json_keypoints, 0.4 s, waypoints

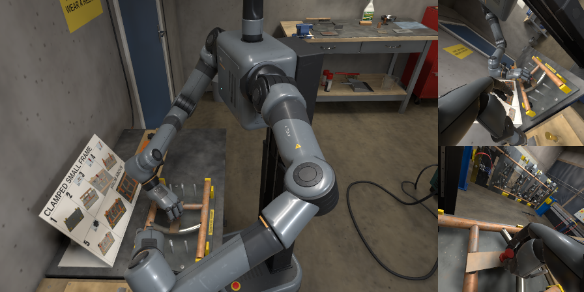R 382 111 85, -7 -1 -100, -56 83 3, 8, tips 17 34 123, 25 65 125, 6 51 124, -13 53 121. L 465 383 248, 23 -25 -94, 19 96 -21, 80, tips 17 1 124, 28 -95 125, 6 -95 125, -17 -95 121. Base. Camera 403 847 912, -21 -77 -60, -96 29 -3
{"right": {"points": [389.5, 111.3, 205.0, 389.3, 99.2, 84.8, 373.9, 122.0, 85.7], "thumb": [17.3, 34.0, 123.1], "index": [25.1, 64.7, 124.9], "middle": [5.6, 51.3, 123.9], "ring": [-13.1, 52.7, 121.0]}, "left": {"points": [437.5, 413.1, 360.7, 474.5, 430.4, 237.4, 455.1, 334.9, 258.4], "thumb": [16.8, 1.3, 123.7], "index": [28.0, -95.0, 124.8], "middle": [5.6, -94.9, 124.6], "ring": [-16.9, -95.0, 121.0]}, "base": [0.0, 0.0, 0.000]}

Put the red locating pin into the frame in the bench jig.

{"right": {"points": [389.3, 111.4, 205.2, 390.1, 98.0, 85.0, 372.9, 123.5, 86.0], "thumb": [16.9, 32.2, 123.1], "index": [25.2, 66.6, 125.0], "middle": [5.6, 53.4, 123.9], "ring": [-13.1, 54.7, 121.0]}, "left": {"points": [437.0, 413.2, 360.6, 474.4, 429.7, 237.3, 455.0, 334.4, 258.9], "thumb": [16.9, 1.4, 123.2], "index": [28.4, -95.2, 124.8], "middle": [5.6, -94.4, 124.6], "ring": [-17.3, -94.8, 121.0]}, "base": [0.4, 0.0, -0.001]}
